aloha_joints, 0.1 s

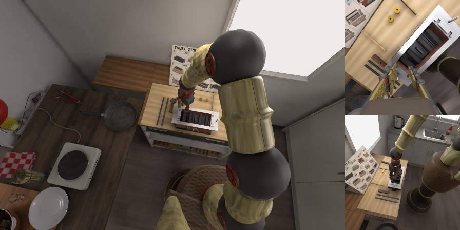R joints -35 29 25 102 0 24 71, 470 307 169, 2 1 -100, -59 -81 -2, 38. Torso joints 417. Base. Camera 34 218 1045, 38 14 -91, 36 -93 0
[-0.609, 0.501, 0.428, 1.772, -0.003, 0.417, 1.244, 0.29, 0.417, 0.000, 0.000, 0.000]

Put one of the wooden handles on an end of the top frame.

[-0.641, 0.576, 0.388, 1.658, 0.007, 0.499, 0.944, 0.29, 0.417, 0.000, 0.000, 0.000]
